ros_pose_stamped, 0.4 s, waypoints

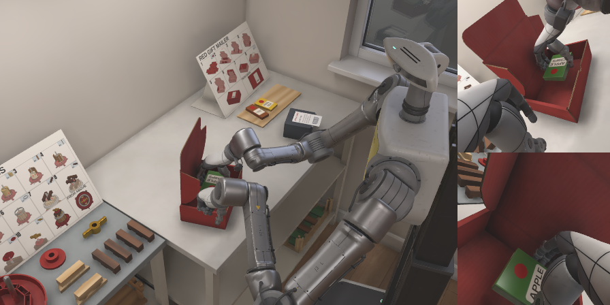R 630 -31 64, 0 -1 -100, 100 8 0, 71, tips 12 8 134, 25 95 136, 7 95 136, -12 95 131. L 555 173 127, 0 0 -100, -81 59 0, 16, tips 15 -28 134, 16 -73 135, 7 -47 80, -11 -43 72. Base. Camera 188 1140 1257, 24 -73 -64, -95 -32 1
right_pose: {position: {x: 0.6300, y: -0.0306, z: 0.0636}, orientation: {x: 0.679, y: 0.734, z: -0.003, w: 0.001}}
right_gripper: {position: 0.0713}
right_thumb: {thumb_x: 0.0116, thumb_y: 0.0077, thumb_z: 0.1337}
right_index: {index_x: 0.0249, index_y: 0.0951, index_z: 0.1355}
right_middle: {middle_x: 0.0068, middle_y: 0.0953, middle_z: 0.1355}
right_ring: {ring_x: -0.0115, ring_y: 0.0955, ring_z: 0.1313}
left_pose: {position: {x: 0.5550, y: 0.1726, z: 0.1268}, orientation: {x: -0.453, y: 0.891, z: 0.001, w: 0.000}}
left_gripper: {position: 0.0159}
left_thumb: {thumb_x: 0.0148, thumb_y: -0.0279, thumb_z: 0.1343}
left_index: {index_x: 0.0162, index_y: -0.0731, index_z: 0.1350}
left_middle: {middle_x: 0.0068, middle_y: -0.0469, middle_z: 0.0801}
left_ring: {ring_x: -0.0109, ring_y: -0.0434, ring_z: 0.0717}
base: {forward: 0.0000, left: 0.0000, turn_left: 0.000}

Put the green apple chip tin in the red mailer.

right_pose: {position: {x: 0.6296, y: -0.0303, z: 0.0229}, orientation: {x: 0.682, y: 0.731, z: -0.001, w: -0.001}}
right_gripper: {position: 0.0563}
right_thumb: {thumb_x: 0.0122, thumb_y: 0.0153, thumb_z: 0.1336}
right_index: {index_x: 0.0248, index_y: 0.0916, index_z: 0.1356}
right_middle: {middle_x: 0.0067, middle_y: 0.0916, middle_z: 0.1353}
right_ring: {ring_x: -0.0118, ring_y: 0.0939, ring_z: 0.1313}
left_pose: {position: {x: 0.5551, y: 0.1721, z: 0.1268}, orientation: {x: -0.453, y: 0.891, z: 0.002, w: 0.001}}
left_gripper: {position: 0.0161}
left_thumb: {thumb_x: 0.0141, thumb_y: -0.0280, thumb_z: 0.1342}
left_index: {index_x: 0.0159, index_y: -0.0736, index_z: 0.1351}
left_middle: {middle_x: 0.0069, middle_y: -0.0466, middle_z: 0.0795}
left_ring: {ring_x: -0.0109, ring_y: -0.0434, ring_z: 0.0718}
base: {forward: -0.0002, left: 0.0003, turn_left: 0.000}
